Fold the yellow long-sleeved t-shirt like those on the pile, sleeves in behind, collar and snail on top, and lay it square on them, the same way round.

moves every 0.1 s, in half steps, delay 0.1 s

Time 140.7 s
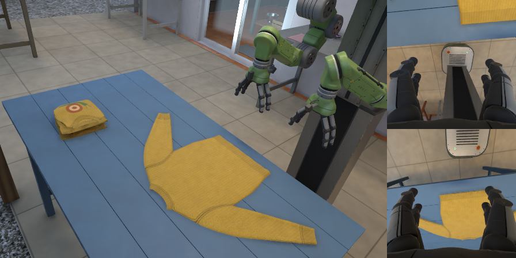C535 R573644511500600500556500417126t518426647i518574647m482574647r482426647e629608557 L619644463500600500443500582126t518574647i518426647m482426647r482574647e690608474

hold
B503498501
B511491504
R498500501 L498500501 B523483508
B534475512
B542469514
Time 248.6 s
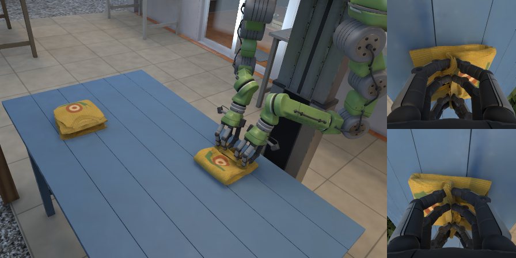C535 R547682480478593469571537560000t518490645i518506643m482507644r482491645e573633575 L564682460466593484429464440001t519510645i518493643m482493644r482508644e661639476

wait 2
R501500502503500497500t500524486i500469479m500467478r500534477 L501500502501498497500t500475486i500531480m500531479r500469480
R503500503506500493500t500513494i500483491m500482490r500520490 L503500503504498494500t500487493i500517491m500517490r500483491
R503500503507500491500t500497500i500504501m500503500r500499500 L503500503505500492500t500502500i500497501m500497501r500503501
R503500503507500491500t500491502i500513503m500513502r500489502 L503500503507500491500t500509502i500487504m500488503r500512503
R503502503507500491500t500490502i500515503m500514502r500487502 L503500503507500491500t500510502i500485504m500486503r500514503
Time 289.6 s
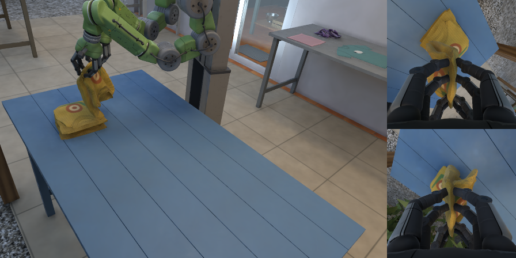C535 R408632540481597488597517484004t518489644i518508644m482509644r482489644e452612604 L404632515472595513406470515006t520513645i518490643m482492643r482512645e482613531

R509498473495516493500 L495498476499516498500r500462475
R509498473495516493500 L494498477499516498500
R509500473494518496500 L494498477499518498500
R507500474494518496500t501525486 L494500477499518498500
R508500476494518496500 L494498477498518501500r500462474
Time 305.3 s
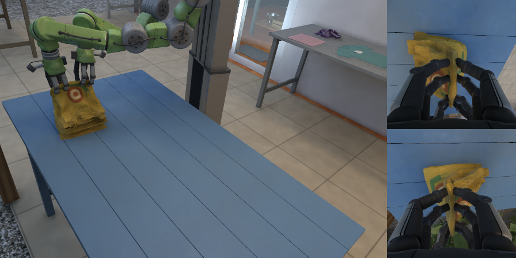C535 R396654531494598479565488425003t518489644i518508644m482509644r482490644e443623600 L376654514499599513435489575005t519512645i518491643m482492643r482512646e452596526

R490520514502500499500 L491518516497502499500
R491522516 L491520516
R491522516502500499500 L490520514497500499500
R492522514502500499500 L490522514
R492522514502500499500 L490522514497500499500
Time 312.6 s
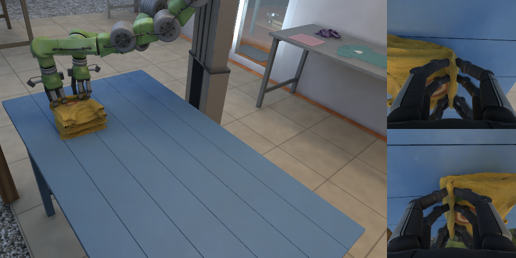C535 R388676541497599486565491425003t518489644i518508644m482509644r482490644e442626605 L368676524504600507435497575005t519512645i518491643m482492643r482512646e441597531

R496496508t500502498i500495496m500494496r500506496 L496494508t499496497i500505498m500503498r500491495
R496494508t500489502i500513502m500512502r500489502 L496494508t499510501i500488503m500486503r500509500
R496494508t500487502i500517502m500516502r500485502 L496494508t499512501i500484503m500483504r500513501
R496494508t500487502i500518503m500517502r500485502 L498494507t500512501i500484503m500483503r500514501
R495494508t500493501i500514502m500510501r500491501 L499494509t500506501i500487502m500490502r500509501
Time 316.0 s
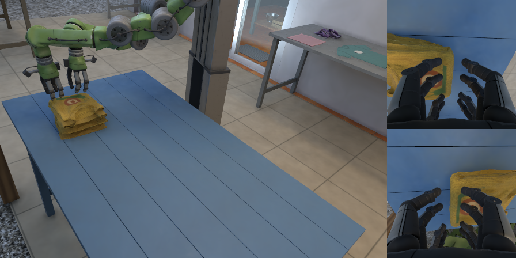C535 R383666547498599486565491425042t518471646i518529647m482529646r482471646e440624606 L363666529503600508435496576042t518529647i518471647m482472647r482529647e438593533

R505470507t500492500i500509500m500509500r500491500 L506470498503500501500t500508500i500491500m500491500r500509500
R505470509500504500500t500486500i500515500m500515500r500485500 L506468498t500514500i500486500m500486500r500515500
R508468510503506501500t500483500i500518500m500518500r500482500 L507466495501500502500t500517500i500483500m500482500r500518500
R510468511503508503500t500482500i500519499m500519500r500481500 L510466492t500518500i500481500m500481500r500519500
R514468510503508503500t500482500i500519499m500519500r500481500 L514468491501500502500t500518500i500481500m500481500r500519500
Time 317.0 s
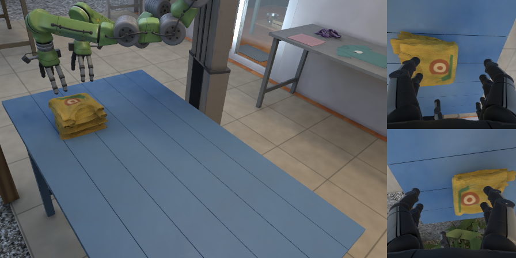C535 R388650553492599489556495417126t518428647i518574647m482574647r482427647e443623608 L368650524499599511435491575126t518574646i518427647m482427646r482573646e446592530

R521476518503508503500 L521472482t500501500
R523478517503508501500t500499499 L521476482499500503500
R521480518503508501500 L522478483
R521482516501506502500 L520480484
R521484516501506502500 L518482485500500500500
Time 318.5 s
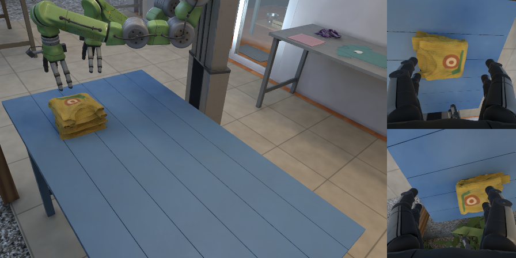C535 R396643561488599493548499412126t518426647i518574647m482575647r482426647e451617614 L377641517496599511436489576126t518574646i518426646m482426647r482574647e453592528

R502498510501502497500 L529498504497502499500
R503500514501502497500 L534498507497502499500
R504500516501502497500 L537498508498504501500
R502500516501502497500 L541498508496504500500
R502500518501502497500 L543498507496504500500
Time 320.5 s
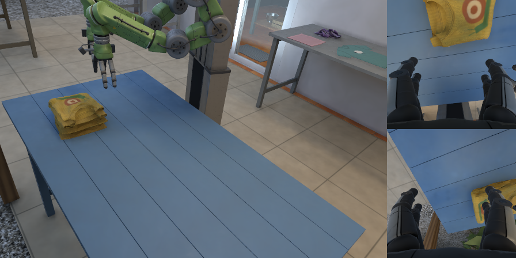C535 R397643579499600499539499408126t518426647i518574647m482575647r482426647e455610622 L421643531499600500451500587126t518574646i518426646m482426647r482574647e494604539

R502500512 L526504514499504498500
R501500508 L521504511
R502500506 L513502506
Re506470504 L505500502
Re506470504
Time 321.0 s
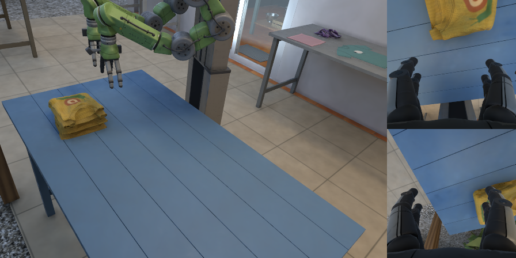C535 R397644581500600499538500408126t518426647i518574647m482575647r482426647e455610623 L425644533500600500452500588126t518574646i518426646m482426647r482574647e498605540

hold
hold
Re506470504
hold
L501500502
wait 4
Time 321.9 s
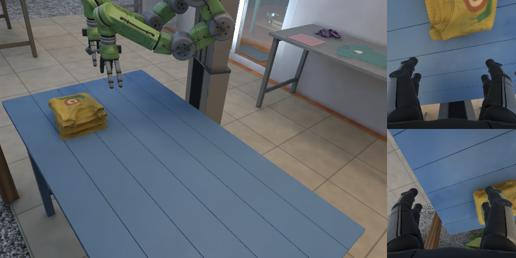C535 R397644581500600499538500408126t518426647i518574647m482575647r482426647e455610623 L425644533500600500452500588126t518574646i518426646m482426647r482574647e498605540

hold
hold
hold
hold
hold
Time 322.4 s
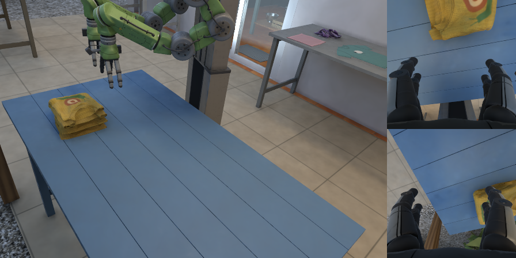C535 R397644581500600499538500408126t518426647i518574647m482575647r482426647e455610623 L425644533500600500452500588126t518574646i518426646m482426647r482574647e498605540

done
